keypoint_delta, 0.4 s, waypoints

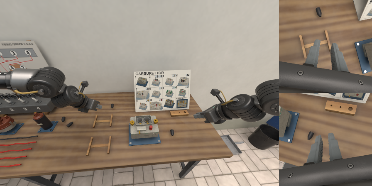R 304 438 351, -28 82 50, 87 0 49, 14. L -239 439 417, 20 82 54, 94 0 -35, 24. Base. Camera 1474, 0 63 77, 100 0 0

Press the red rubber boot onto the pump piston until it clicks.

done
